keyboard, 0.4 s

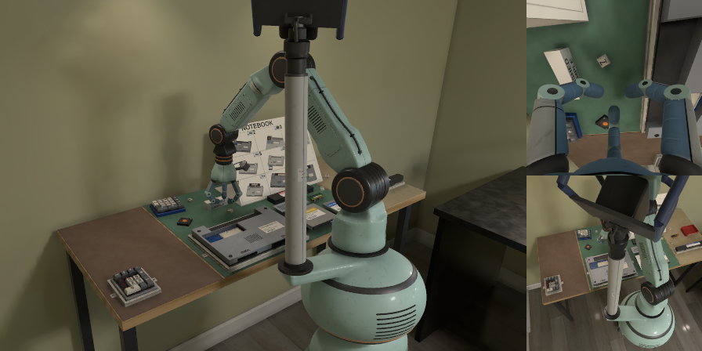R -119 705 1414, -1 100 0, 4 0 -100, 33, tips 0 -25 132, 21 12 133, -21 12 133. Base. Camera 1617, 1 39 92, 100 -3 0

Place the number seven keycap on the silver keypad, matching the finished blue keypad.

> d11 f15 w29 l1
